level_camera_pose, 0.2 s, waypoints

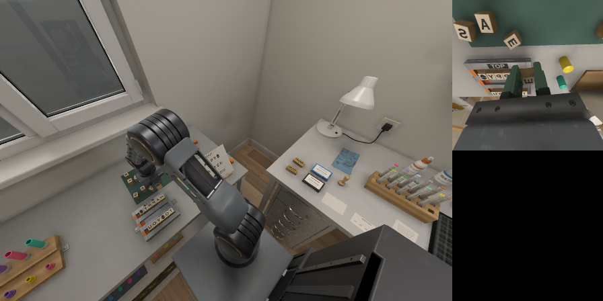R -335 663 370, 4 100 -4, 61 1 79, 23. Base. Camera 742, 0 75 66, 100 0 0
R416666343504600496561501579023 B500500500

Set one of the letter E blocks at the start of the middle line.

R422666331506600493492508599019 B501500500
